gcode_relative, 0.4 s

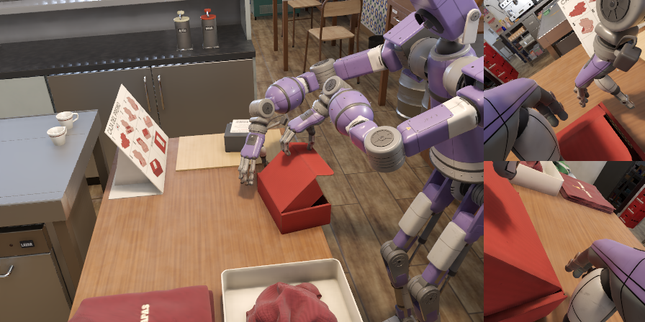R 575 -203 891, -6 8 -99, 71 70 1, 96, tips 15 -12 123, 21 106 124, 4 106 125, -13 107 122. L 459 -128 1010, 9 0 -100, -100 3 -9, 64, tips 15 -7 125, 21 -87 125, 4 -86 126, -12 -87 122. Base. Camera 930 1112 1764, -19 -84 -52, -96 26 -6

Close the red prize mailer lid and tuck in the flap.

T1 G91 G1 X-19.2 Y13.9 Z-7.1 A0.0 B0.0 C1.6 S96.0
T2 G91 G1 X3.2 Y0.1 Z-12.3 A0.0 B0.1 C1.1 S63.8
